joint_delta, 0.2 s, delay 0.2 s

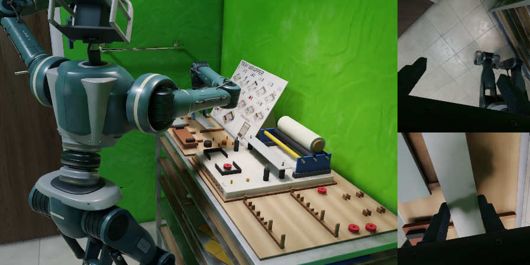R joints 84 17 -81 72 -98 96 0, 545 -76 62, 0 0 -100, 80 -60 0, 43. L joints 2 134 10 94 135 -96 10, 357 412 328, 0 0 -100, 0 -100 0, 110. Torso joints 356. Base. Camera -857 -905 640, 80 47 -37, 52 -86 3

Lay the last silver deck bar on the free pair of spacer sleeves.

R525640535677546556544489 B500500500
